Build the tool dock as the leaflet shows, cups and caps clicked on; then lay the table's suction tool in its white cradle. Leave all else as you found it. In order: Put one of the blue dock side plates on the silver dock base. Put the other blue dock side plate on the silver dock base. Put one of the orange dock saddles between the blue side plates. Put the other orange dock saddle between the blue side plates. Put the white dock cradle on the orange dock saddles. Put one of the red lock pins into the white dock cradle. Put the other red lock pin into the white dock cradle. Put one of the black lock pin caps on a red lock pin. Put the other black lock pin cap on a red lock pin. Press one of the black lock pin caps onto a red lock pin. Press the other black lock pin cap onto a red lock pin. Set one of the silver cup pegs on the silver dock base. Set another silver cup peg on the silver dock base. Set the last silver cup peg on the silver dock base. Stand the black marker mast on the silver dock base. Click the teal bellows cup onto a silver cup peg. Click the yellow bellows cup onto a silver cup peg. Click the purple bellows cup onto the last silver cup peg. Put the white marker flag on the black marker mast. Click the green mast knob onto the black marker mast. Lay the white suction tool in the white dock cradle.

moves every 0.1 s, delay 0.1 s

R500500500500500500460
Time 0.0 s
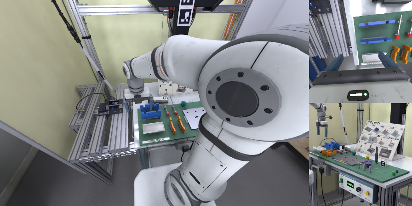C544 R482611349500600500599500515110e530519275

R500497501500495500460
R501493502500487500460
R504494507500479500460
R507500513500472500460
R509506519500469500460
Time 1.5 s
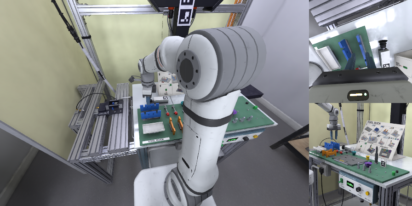C544 R494619372500600500502500600030e525522291

R501507503500488500500
R500504501500493500500
R500502500500496500500
R500502500500498500500
hold
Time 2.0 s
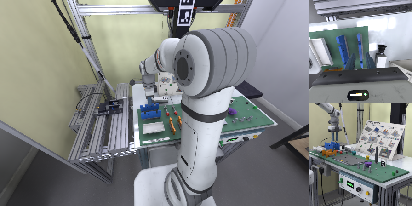C544 R495621373500600500485500599030e524522294

hold
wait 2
R501510500
R501519500501500500500
R500522501
R500517500
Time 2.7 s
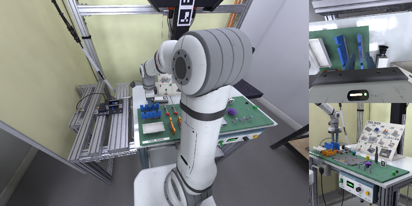C544 R495626373500600500484500599030e524523296

R500510500
hold
R500500500
R500500500500500500470
hold
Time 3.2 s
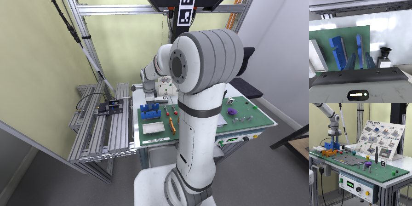C544 R495631373500600500484499599030e523523298

hold
hold
hold
hold
hold
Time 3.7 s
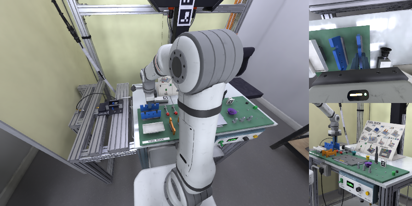C544 R495631373500600500484500599008e523523298

hold
R500485500
R504471499
R522470496
R542480493
R555489491
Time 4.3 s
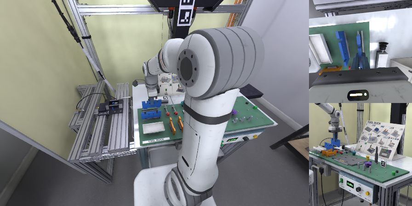C544 R501621372500600501484499599008e526522293

R561495490
R563499489
R563500490
R563499490
R564499490
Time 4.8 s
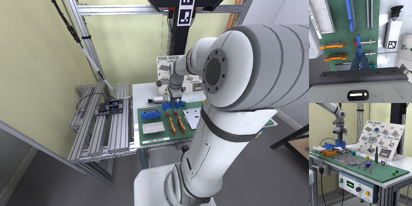C544 R533619367499600501484499599008e533520283

R564499490
R563499490499500498500
R563499490
R562500490
R552505492
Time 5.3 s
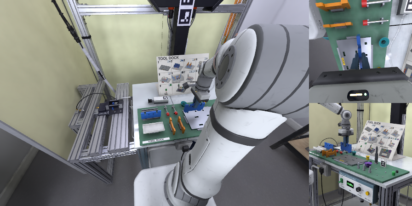C544 R566618361500600500484500599008e537520281

R539511494
R522514497
R510513499
R502510499
R500506500
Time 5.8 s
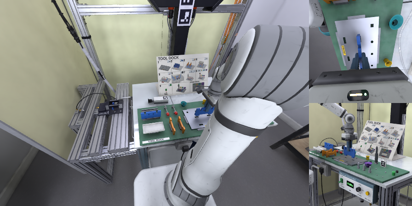C544 R581624359500600500484500599008e542520286

R500503500
hold
hold
R500499500
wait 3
R500501500
R501503501500500501500
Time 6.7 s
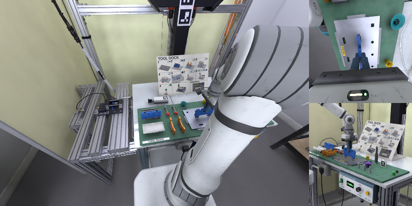C544 R581625359501600500484500599008e542521287

R502504501
R501504501
R500504500
R500505500
R500506500
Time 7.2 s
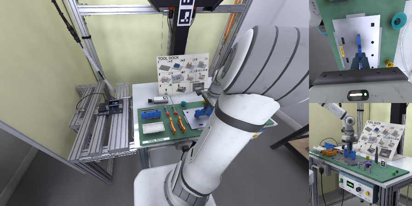C544 R581627359500600500484500599008e543521288

R500506500
R500505500
R500503500
R500501500
hold
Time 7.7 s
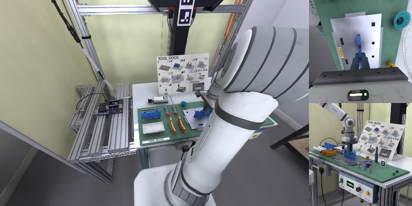C544 R581630359500600500484500599008e544521290

hold
R500500500500500500514
hold
hold
hold
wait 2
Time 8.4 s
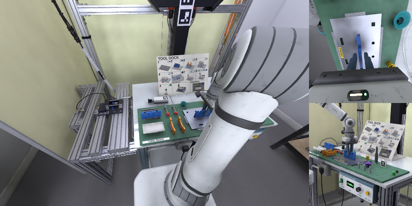C544 R581630359500600500484500599022e544521290

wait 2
R500486500
R498473499
R486467499
R471471499500500500508
R454481499
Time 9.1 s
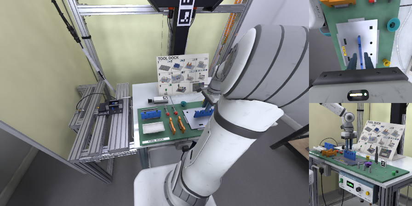C544 R577620359500600500484500599022e541520285

R443492498
R437498498
R436499498
R436498498
R436498498
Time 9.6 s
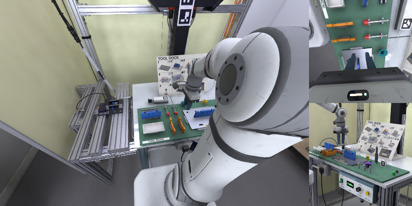C544 R546616359501600500484500599030e535519274

R436499498
R436499498
R436499499
R437500499
R447505499
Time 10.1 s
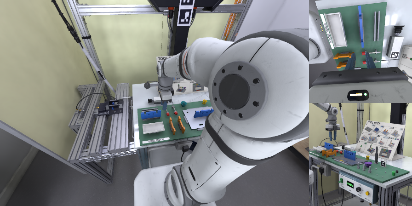C544 R513615358501600500484500599030e533519274

R460510499
R477513500
R490514500
R498511500
R500507500
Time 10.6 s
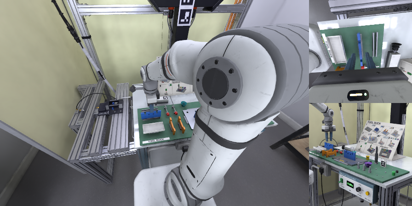C544 R498620357500600500484500599030e530519280

hold
hold
hold
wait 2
R499510500
R498520499
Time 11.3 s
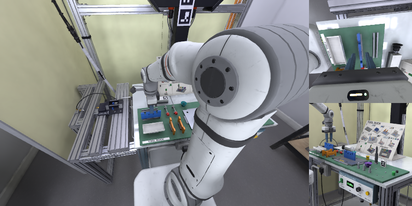C544 R498621357500600500484500599030e529520281

R498523500
R500518500
R500510500
hold
R500500500
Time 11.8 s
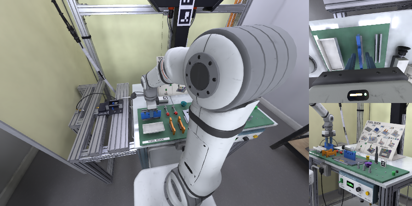C544 R498631357500600500484500599030e527520285

R500500500501500500470
hold
hold
hold
hold
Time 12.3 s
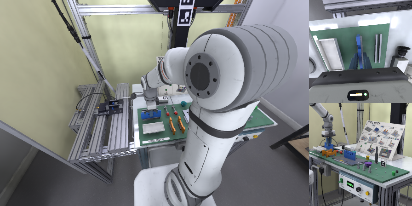C544 R497631357500600501484499599010e527520285

hold
hold
hold
R500486500
R502472499
R512462498
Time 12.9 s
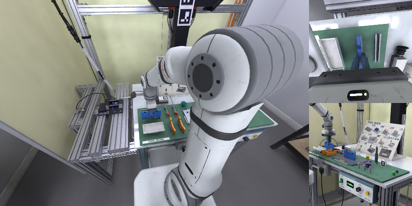C544 R497627357500600500484500599008e528520284

R524462496
R541475494
R553491492
R559500492
R560501491
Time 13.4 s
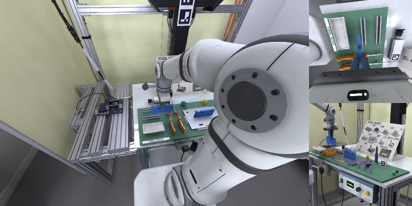C544 R516615354499600501484499599008e534519271

R561501491
R561500491
R561500491
R560501491
R560501492
